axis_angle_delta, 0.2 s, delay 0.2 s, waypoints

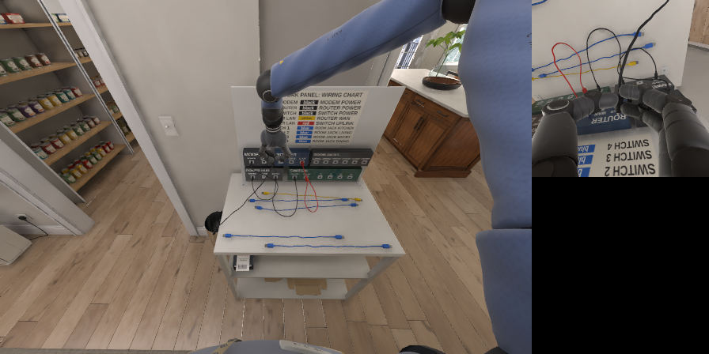R 818 -44 310, 22 -7 -97, 31 95 0, 2, tips 0 -15 160, 15 7 161, -15 12 161. Base. Head 0 42. Camera 141 -4 812, 74 0 -67, 0 -100 0

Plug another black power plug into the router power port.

position: 0.1 -0.1 -0.2; rotation: 0.58 0.71 -0.40 0.1; gripper: 0.0; thumb: 0.0 2.1 -1.5; index: 0.0 -1.7 -1.2; middle: 0.0 -1.9 -1.2
base: 0.0 0.0 0.0
head: 0.1 -0.1
